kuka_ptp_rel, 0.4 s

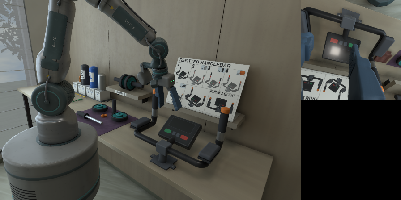R joints 67 6 122 13 43 -52, 238 -392 300, 20 -8 -98, 40 92 1, 74. Torso joints 283. Base. Camera -511 -549 579, 91 26 -32, 29 -96 4

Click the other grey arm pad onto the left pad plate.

END
